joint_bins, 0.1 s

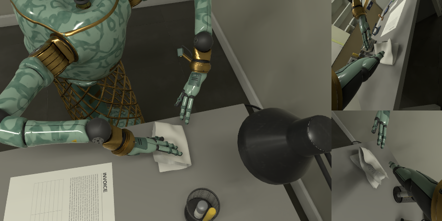R joints 126 71 52 115 -88 -45 -4, 415 -229 828, 11 -11 -99, 73 69 0, 25, tips 46 87 62, 23 120 82, 4 129 86. L joints 119 24 46 99 -45 -19 -41, 422 22 800, 15 -1 -99, -20 98 -4, 24, tips 46 -88 62, 22 -120 82, 4 -129 86. Torso joints 551. Camera 602 -443 1505, -29 47 -84, 85 53 0

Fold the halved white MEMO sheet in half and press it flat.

127 122 125 133 112 131 155 78 128 128 128 128 128 128 128 128 128 116 129 137 118 128 119 116 75 128 128 128 128 128 128 128 128 128 128
